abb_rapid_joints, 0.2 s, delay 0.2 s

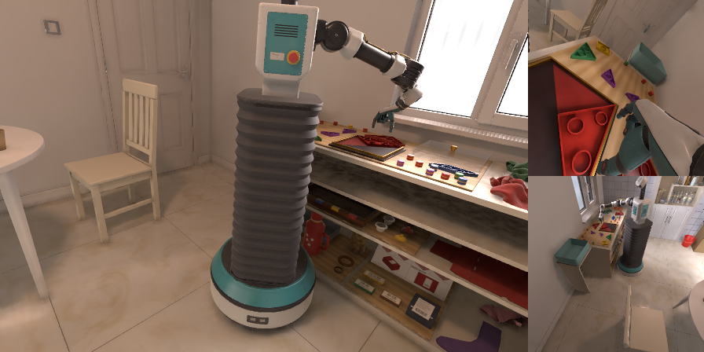R joints -3 72 73 110 -67 -76, 353 -569 907, 2 1 -100, 67 75 2, 57, tips 15 -2 124, 15 95 125, 6 44 72, -10 41 63, -22 40 57. Torso joints 410. Base. Camera -1173 -19 1215, 92 4 -40, 8 -99 7
MoveAbsJ [-3.3,71.5,72.5,110.3,-67.4,-75.6], vmax, fine, tool0;
g_MoveTo 56.8;
Set_thumb [15.2,-2.4,124.4];
Set_index [15.2,95.1,125.4];
Set_middle [6.3,43.7,72.3];
Set_ring [-9.9,41.0,63.2];
Set_little [-21.9,40.1,56.7];
Set_torso [410.2];
Set_base [0.0,0.0,0.0];

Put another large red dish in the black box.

MoveAbsJ [15.0,64.3,58.3,97.4,-78.2,-75.7], vmax, fine, tool0;
Set_thumb [15.3,-3.1,124.4];
Set_index [15.1,95.6,125.0];
Set_middle [6.3,43.8,73.5];
Set_ring [-9.9,40.8,66.1];
Set_little [-21.9,40.1,58.7];
Set_base [0.1,0.1,0.0];
